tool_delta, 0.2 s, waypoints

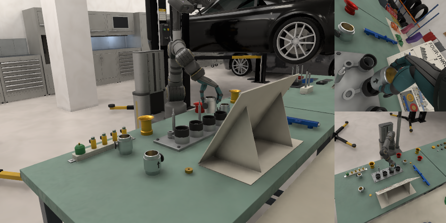R 176 277 1107, 0 100 0, 100 0 -8, 46, tips 12 10 105, 18 68 105, 2 68 105. Base. Camera 419, -1 28 96, 100 4 0

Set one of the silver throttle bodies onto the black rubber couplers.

R495492506500500500485t503538488i499473493m501486496 B500500500
